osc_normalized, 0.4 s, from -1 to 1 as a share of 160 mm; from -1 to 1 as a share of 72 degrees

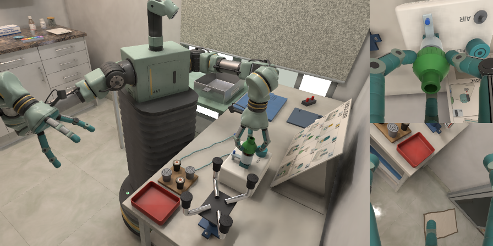R 366 -444 255, 59 52 -62, 69 -73 5, 142, tips 0 -82 147, 71 41 147, -71 41 147. L 578 79 182, 5 1 -100, -71 70 -3, 45, tips 0 30 146, 26 -16 146, -27 -15 147. Base. Camera 977 -471 705, -68 46 -57, 54 84 4

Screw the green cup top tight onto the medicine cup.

[0.000, 0.000, 0.000, 0.000, 0.000, 0.000, -1.00, 0.000, 0.000, 0.000, 0.000, 0.000, 0.000, 0.000, 0.000, 0.000, -0.002, 0.003, -0.072, 0.000, 0.000, 0.000, 0.57, 0.000, 0.000, 0.000, 0.000, 0.000, 0.000, 0.000, 0.000, 0.000, 0.000, 0.000, 0.000]
